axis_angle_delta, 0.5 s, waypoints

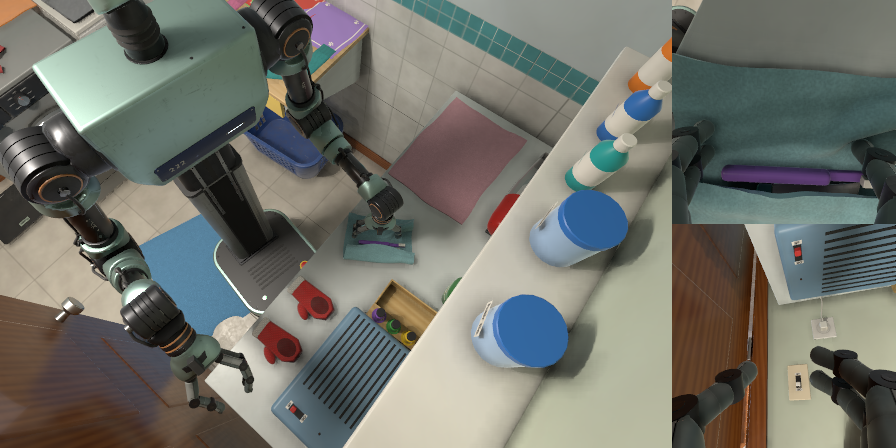R 511 -261 1211, 77 0 -64, 0 100 0, 45, tips 0 -32 145, 12 31 146, -12 30 146. L 378 287 878, -1 0 -100, 71 70 -1, 120, tips 0 68 145, 12 -68 147, -12 -69 147. Base. Camera 617 -85 2033, -28 24 -93, 65 76 0

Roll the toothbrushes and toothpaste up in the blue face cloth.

right position: 0.1 0.0 0.0; gripper: 4.5; thumb: 0.0 0.0 0.0; index: 0.0 0.0 0.0; middle: 0.0 0.1 0.0
left position: -1.6 0.9 -0.2; rotation: 0.00 -0.01 1.00 13.4; gripper: 11.9; thumb: 0.0 0.0 0.1; index: 0.0 -0.1 -0.1; middle: 0.0 0.2 0.0
base: 0.0 0.0 0.0
